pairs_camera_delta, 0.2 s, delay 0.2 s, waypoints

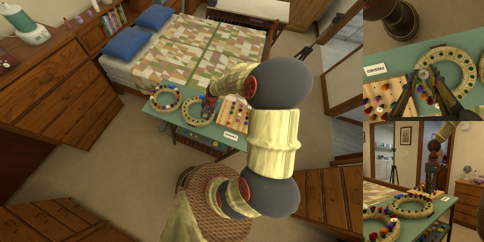R 178 -40 898, 1 45 89, -83 -50 26, 29. Base. Camera 1717, 0 -45 -89

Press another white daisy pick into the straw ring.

position x=-6 y=+5 z=+11 rotation rx=-0.1 ry=-0.2 rz=+0.7 grip=-6 | base forward=+0 left=+0 turn_left=+0.0
